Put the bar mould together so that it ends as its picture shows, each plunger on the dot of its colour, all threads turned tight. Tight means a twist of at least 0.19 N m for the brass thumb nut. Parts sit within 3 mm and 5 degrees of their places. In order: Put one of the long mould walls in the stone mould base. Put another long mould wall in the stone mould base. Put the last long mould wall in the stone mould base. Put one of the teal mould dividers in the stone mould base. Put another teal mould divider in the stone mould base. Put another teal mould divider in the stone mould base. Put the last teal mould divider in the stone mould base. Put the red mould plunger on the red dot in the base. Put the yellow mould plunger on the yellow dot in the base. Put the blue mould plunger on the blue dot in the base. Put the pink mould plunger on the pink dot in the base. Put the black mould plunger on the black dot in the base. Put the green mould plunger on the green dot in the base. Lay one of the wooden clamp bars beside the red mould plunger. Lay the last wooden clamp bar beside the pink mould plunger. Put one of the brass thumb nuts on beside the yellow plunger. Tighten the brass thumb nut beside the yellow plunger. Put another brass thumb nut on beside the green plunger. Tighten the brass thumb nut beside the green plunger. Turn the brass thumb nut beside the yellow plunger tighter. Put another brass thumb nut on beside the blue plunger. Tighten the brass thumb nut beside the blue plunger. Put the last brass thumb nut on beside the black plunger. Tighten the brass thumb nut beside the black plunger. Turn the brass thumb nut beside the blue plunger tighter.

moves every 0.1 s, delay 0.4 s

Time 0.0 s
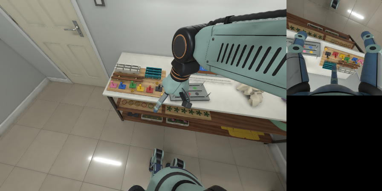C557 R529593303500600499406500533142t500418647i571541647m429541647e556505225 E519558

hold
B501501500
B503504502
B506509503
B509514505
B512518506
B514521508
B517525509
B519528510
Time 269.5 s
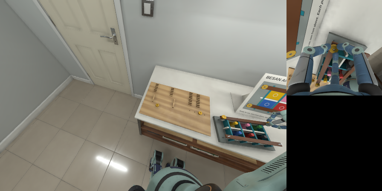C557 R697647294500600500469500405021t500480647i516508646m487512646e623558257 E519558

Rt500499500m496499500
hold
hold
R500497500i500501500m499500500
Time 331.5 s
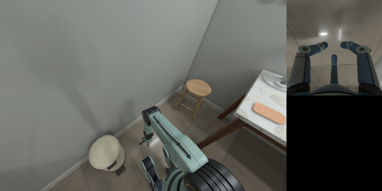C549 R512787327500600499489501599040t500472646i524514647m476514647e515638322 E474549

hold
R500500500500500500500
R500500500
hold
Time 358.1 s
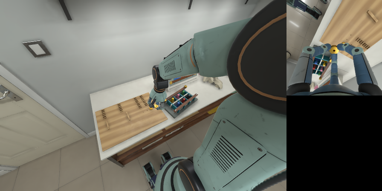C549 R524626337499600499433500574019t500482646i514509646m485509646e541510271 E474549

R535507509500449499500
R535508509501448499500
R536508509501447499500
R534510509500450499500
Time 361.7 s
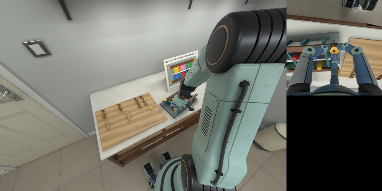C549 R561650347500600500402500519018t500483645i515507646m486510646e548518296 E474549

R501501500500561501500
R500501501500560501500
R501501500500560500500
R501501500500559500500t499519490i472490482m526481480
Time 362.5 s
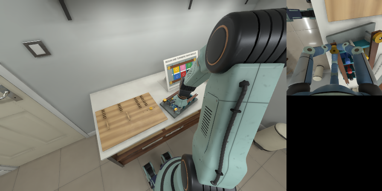C549 R561650347501600500539500592018t500483645i514507645m486509646e548518296 E474549

R500501499500560501500
R500501499500559501500
R500501499500560501500
R500501499500560500500
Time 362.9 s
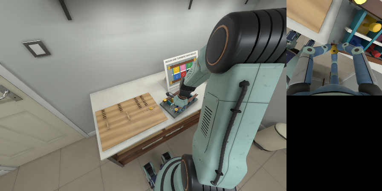C549 R561650347501600500596499527018t500483645i514508645m485509646e548518296 E474549

R500501499500560500500
R500501499501561500500
R500501499501559500500
R499501499500556501500
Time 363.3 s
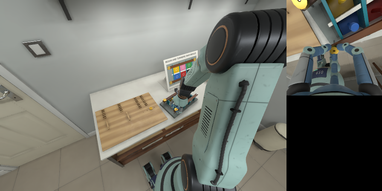C549 R561650347500600500582500443018t500483645i514508645m485509646e548519296 E474549

R499501500500536501500
Ri471491482
hold
hold
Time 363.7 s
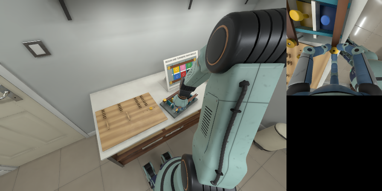C549 R561650347500600500508500400018t500483645i514508645m485509646e548518296 E474549

R500499500500498500500t500510495i485495492m514490492
R500497500500497500500t500499500i500499500m501500500
R499497500500496500500t500498500i502501500m499501500
R500498501500493499500t500497500i503502500m497502500
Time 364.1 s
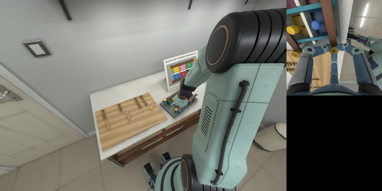C549 R561650347500600500497500400018t500483645i514508645m485509646e548519296 E474549

R500499501500473499500t500497499i503502499
R500500500500453500500t500498500
R500500500499442500500
R500500500499441499500i502501501m498501500
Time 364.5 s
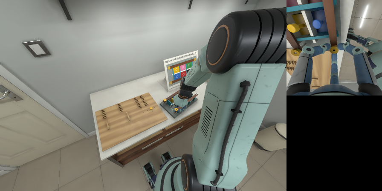C549 R561650347500600500503500400024t500480646i517509646m483510646e548518296 E474549

R500500500500441499500t500499501i502501501
R500500499500440500500t500498501i502501501m498501500
R500500500500441500500
R500500500500441500500i501501500
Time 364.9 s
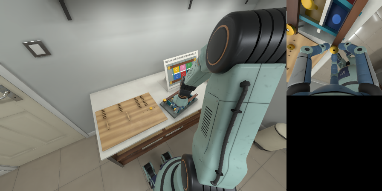C549 R561650347500600500572499431028t500478646i519511646m481511646e548518296 E474549

R500500500499441499500t500499500m499500500
R500500500499441499500
R500500500499441500500
R500500500500441500500
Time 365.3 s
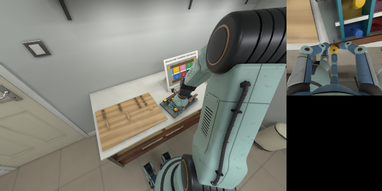C549 R561650347500600501599500513032t500476647i521512646m479512646e548518296 E474549

R500500500500441500500
R500500500500441499500
R500500500499441499500
R500500500499441499500
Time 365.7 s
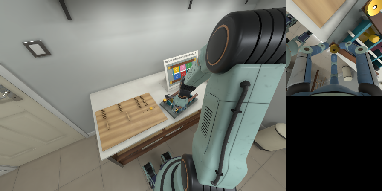C549 R561650347500600500553500585033t500475646i521512646m479512646e548518296 E474549

R500500500500441500500
R500500500500440500500
R500500500499440499500
R500500500499442499500
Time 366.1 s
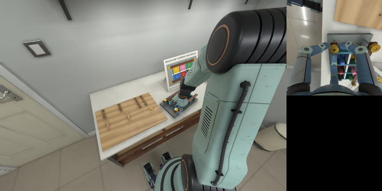C549 R561650347500600500468500595033t500475646i521512646m478512646e548518296 E474549

R500500500500442499500
R500500500500440500500
R500500500500440500500
R500500500500441499500
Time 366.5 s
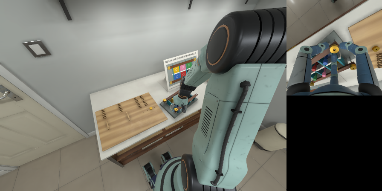C549 R561650347500600500407500536033t500475646i521512646m478512646e548518296 E474549

R500500500500442499500
R500500500499445499500
R500500500499466500500
R500500500500487500500
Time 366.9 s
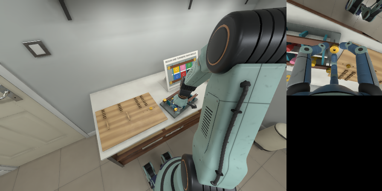C549 R561650347500600500413500450033t500475646i521512646m478512646e548518295 E474549

hold
hold
Rt500505500i496498500m504498500
hold
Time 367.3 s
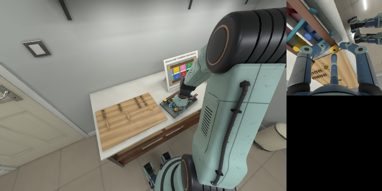C549 R561650347500600500451500413033t500475646i521512646m478512646e548518296 E474549

Rt500505500i496498500m504498500
Rt500505500i496498500m504498500
Rt500505500i496498500m504498500
Rt500499500i496498500m500501500
Rt500505498i495496497m506496497
